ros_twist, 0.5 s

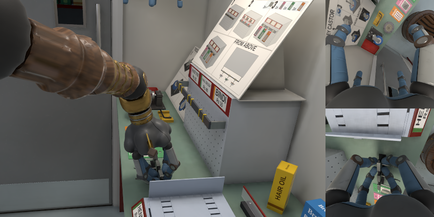R 688 -10 34, 31 6 -95, -80 56 -22, 23, tips 0 -22 178, 21 0 178, 0 21 178, -22 0 178. L 625 537 476, 0 0 -100, 0 -100 0, 195, tips 0 110 179, 110 0 179, 0 -110 179, -110 0 179. Base. Camera 670 -653 492, 2 93 -37, 100 1 6

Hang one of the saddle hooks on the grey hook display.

right_twist: {linear: {x: 0.000, y: -0.001, z: 0.017}, angular: {x: 0.00, y: 0.00, z: 0.00}}
right_gripper: {position: 0.003}
right_thumb: {thumb_x: 0.000, thumb_y: 0.004, thumb_z: -0.003}
right_index: {index_x: -0.003, index_y: -0.003, index_z: -0.002}
right_middle: {middle_x: -0.001, middle_y: -0.003, middle_z: -0.002}
right_ring: {ring_x: 0.005, ring_y: 0.002, ring_z: -0.003}
left_twist: {linear: {x: 0.000, y: 0.000, z: 0.000}, angular: {x: 0.00, y: 0.00, z: 0.00}}
left_gripper: {position: 0.195}
left_thumb: {thumb_x: 0.000, thumb_y: 0.000, thumb_z: 0.000}
left_index: {index_x: 0.000, index_y: 0.000, index_z: 0.000}
left_middle: {middle_x: 0.000, middle_y: 0.000, middle_z: 0.000}
left_ring: {ring_x: 0.000, ring_y: 0.000, ring_z: 0.000}
cmd_vel: {linear: {x: 0.000, y: 0.000}, angular: {z: 0.000}}
